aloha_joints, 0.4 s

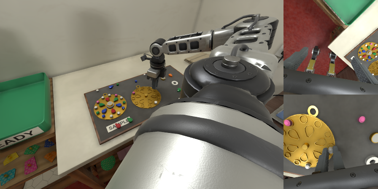R joints 84 105 -104 105 86 -71 1, 264 -530 827, 0 0 -100, 0 -100 0, 12. L joints 110 6 -86 70 -73 102 -114, 462 -13 1089, 0 0 -100, 0 -100 0, 110. Torso joints 377. Base. Head -60 45. Camera 81 -70 1252, 35 -61 -71, -87 -50 0
[1.916, 0.112, -1.509, 1.219, -1.278, 1.779, -1.993, 1.00, 1.465, 1.828, -1.809, 1.837, 1.506, -1.237, 0.015, 0.11, 0.377, 0.000, 0.000, 0.000, -1.047, 0.787]

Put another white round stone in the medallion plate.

[1.916, 0.112, -1.508, 1.219, -1.278, 1.779, -1.993, 1.00, 1.445, 1.809, -1.840, 1.818, 1.502, -1.186, 0.017, 0.00, 0.377, 0.000, 0.000, 0.000, -1.045, 0.787]
